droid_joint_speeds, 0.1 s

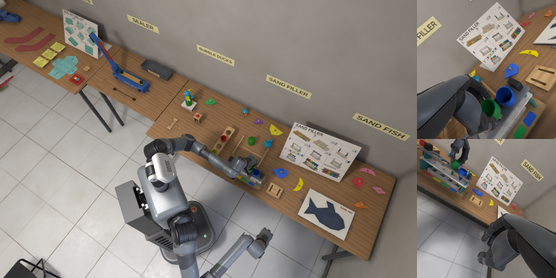R joints -23 52 2 126 52 -56 -3, 434 -358 151, -1 0 -100, 92 39 -1, 22, tips 17 27 123, 25 66 125, 6 66 125, -13 40 67. L joints 36 25 -56 98 9 -90 81, 573 39 160, -4 -2 -100, -95 -30 4, 37, tips 17 -19 123, 26 -72 124, 6 -72 124, -14 -43 57. Torso joints 758. Base. Camera 140 -463 1798, 15 44 -89, 91 -41 -5

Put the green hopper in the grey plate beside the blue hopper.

[0.00, 0.00, 0.00, 0.00, 0.00, 0.00, 0.00, 0.77, 0.000, 0.000, 0.000, 0.000, 0.000, 0.000, 0.000, 0.000, 0.000, 0.000, 0.000, 0.000, -0.04, 0.01, -0.02, -0.05, -0.03, 0.08, 0.01, 0.77, 0.000, 0.000, 0.000, 0.000, 0.000, 0.000, 0.000, 0.000, 0.000, 0.000, 0.000, 0.000, 0.000, 0.000, 0.000, 0.00]
